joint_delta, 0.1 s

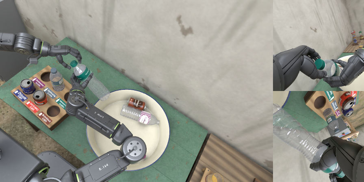R joints 91 33 -87 127 25 -61 -48, 526 25 320, 99 10 7, -4 78 -63, 51, tips 12 9 105, 18 72 106, 3 72 105, -10 72 102, -23 79 90. L joints 120 60 -104 119 95 -24 37, 501 76 386, 16 -59 -79, -75 45 -49, 42, tips 13 -12 104, 18 -66 105, 3 -67 106, -11 -67 102, -24 -68 92. Torso joints 664. Base. Camera 141 -340 1119, 50 14 -86, 54 -82 18

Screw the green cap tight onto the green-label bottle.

R500500500500501500500485t500524497i500489500m500491498r501495500l499500500 L578453471540290329999499t500500500i500500500m500501500r500501500l500500500 B500500500
